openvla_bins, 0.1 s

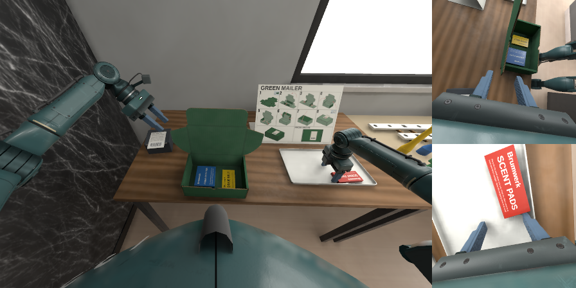R 510 123 647, 24 69 68, -1 71 -71, 74. L -201 -75 536, 60 60 53, -6 69 -72, 46. Base. Head 0 45. Camera 565, 0 -71 -71

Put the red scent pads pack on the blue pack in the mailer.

132 128 128 128 128 128 172 128 128 128 128 128 128 106 128 128 128 128 128
